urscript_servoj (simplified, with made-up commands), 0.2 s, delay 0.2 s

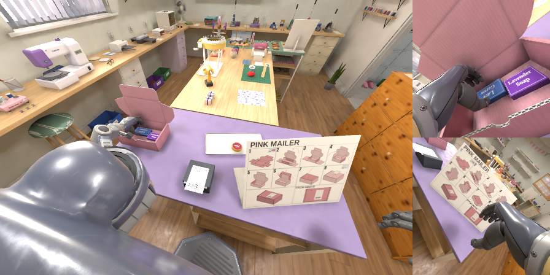R joints 102 74 -76 107 111 -74 -47, 378 -340 1012, 12 13 -98, 66 73 18, 60, tips 15 9 125, 21 84 126, 4 84 125, -13 85 121, -28 87 109. L joints 90 39 -30 60 69 -56 -61, 387 695 848, 39 13 -91, -87 -28 -41, 45, tips 15 -19 124, 21 -78 125, 4 -80 125, -13 -79 122, -28 -81 109. Torso joints 571. Base. Head 32 48. Camera 99 43 1431, 56 36 -74, 53 -85 0
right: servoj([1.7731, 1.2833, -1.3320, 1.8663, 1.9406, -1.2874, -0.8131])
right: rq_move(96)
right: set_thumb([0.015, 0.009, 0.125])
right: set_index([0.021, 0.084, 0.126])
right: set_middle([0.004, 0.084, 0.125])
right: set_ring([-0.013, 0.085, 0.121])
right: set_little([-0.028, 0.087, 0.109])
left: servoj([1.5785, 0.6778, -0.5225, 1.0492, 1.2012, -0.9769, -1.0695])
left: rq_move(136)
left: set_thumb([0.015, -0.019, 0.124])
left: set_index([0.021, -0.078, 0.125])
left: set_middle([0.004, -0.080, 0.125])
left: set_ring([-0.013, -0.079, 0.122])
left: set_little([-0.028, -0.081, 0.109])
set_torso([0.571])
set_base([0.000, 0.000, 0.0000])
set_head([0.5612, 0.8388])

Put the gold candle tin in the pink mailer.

right: servoj([1.7721, 1.2849, -1.3299, 1.8655, 1.9424, -1.2884, -0.8120])
right: set_little([-0.028, 0.086, 0.109])
left: servoj([1.6105, 0.7855, -0.6057, 1.2359, 1.0378, -1.1748, -0.7393])
left: rq_move(125)
left: set_thumb([0.015, -0.015, 0.124])
left: set_index([0.021, -0.079, 0.125])
left: set_middle([0.004, -0.079, 0.126])
left: set_little([-0.028, -0.082, 0.109])
set_torso([0.570])
set_base([0.000, 0.000, -0.0001])
set_head([0.5594, 0.8392])
